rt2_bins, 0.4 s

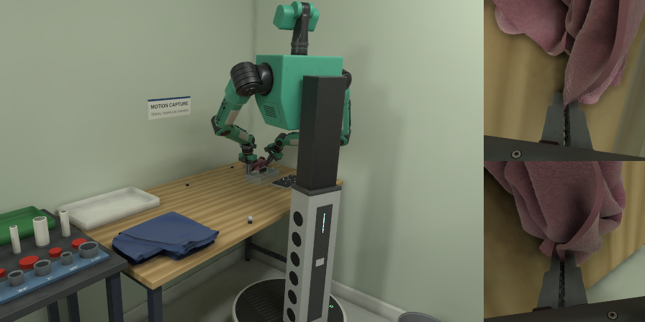R 659 -294 46, 59 3 -81, 77 27 57, 3. L 599 -105 15, 4 -10 -99, -94 -35 0, 3. Base. Camera -1232 1035 702, 83 -49 -27, -51 -86 3

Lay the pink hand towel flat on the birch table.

0 129 129 146 127 129 128 255 130 129 152 133 121 128 247 128 128 128
